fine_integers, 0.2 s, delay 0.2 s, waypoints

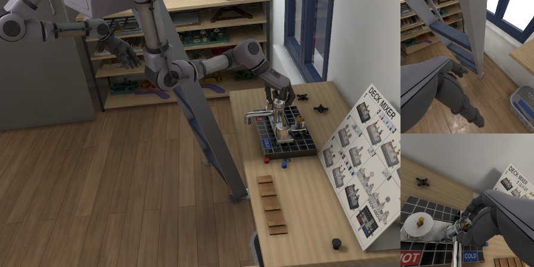R 450 -304 145, 0 -1 -100, 57 -82 0, 40, tips 15 19 124, 23 75 125, 5 75 125, -11 40 65, -27 38 59. L 158 250 219, 9 -53 -84, -70 -63 33, 96, tips 15 12 123, 26 -105 124, 5 -106 125, -16 -106 122, -40 -102 103. Base. Camera -456 -1182 867, 44 70 -56, 80 -59 -10
45025,-30369,14469,29934,9346,-50,4028,1483,1924,12415,2297,7452,12530,500,7453,12479,-1132,4013,6547,-2705,3760,5903,15835,25010,21887,24385,-9712,4003,9600,1503,1198,12309,2592,-10544,12443,500,-10621,12529,-1612,-10633,12168,-3973,-10204,10317,0,0,0

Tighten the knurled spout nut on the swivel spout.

45009,-30348,14428,28722,12585,-27,3090,1484,2581,12420,2246,6906,12468,500,6850,12487,-1139,3969,6561,-2729,3727,5820,15869,25007,21833,24418,-9793,3964,9600,1503,1198,12309,2592,-10542,12444,500,-10619,12530,-1612,-10633,12168,-3972,-10202,10318,-1,11,-4
